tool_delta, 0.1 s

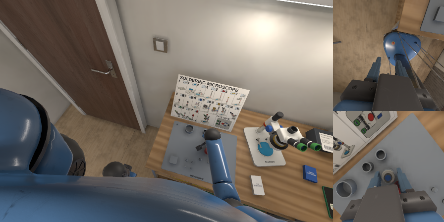R 275 895 327, 24 94 24, 70 0 -72, 47. L -181 794 101, 1 100 5, 95 0 -30, 42. Base. Camera 942, 0 86 52, 100 0 0

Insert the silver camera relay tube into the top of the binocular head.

R500500500500500500477 L500500500500500500500
